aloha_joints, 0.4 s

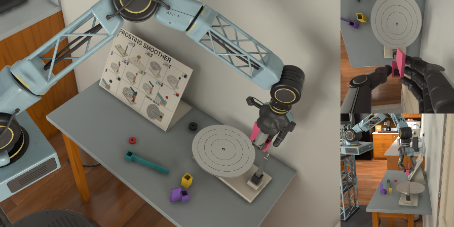R joints 7 56 -46 77 -133 -62 113, 756 -429 1084, 8 1 -100, 99 12 8, 25, tips 0 -24 176, 30 19 178, 0 24 178, -30 20 177. Torso joints 639. Base. Camera 16 -740 2026, 45 48 -76, 77 -64 6
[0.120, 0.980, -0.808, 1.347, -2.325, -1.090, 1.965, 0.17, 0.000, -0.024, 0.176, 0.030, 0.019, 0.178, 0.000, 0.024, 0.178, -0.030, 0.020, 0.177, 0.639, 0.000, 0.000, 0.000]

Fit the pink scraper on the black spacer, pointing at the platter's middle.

[0.170, 1.012, -0.783, 1.275, -2.331, -1.102, 1.975, 0.07, 0.000, -0.019, 0.175, 0.030, 0.018, 0.178, 0.000, 0.017, 0.176, -0.030, 0.019, 0.177, 0.638, 0.000, 0.000, 0.000]
